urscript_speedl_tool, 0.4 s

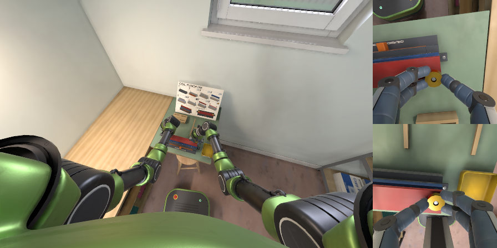R 78 912 417, 1 100 -1, 99 -1 -11, 16, tips 0 -17 144, 12 16 146, -12 15 145. L -151 912 487, 0 100 -1, -88 0 48, 16, tips 0 17 145, 12 -15 146, -12 -17 146. Base. Head 7 57. Camera 1016, 0 84 54, 100 0 0

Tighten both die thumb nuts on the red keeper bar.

speedl(in_tool([0.000, 0.001, -0.001, 0.01, 0.00, 0.01]), a=5) # right
rq_move(253) # right
set_thumb([0.000, -0.010, 0.007]) # right
set_index([0.000, 0.006, 0.003]) # right
set_middle([0.000, 0.006, 0.001]) # right
speedl(in_tool([-0.001, 0.000, 0.000, -0.01, 0.00, 0.01]), a=5) # left
rq_move(252) # left
set_thumb([0.000, 0.000, 0.000]) # left
set_index([0.000, 0.000, 0.000]) # left
set_middle([0.000, 0.000, 0.000]) # left
set_base([0.001, 0.000, 0.000])
set_head([0.00, 0.00])
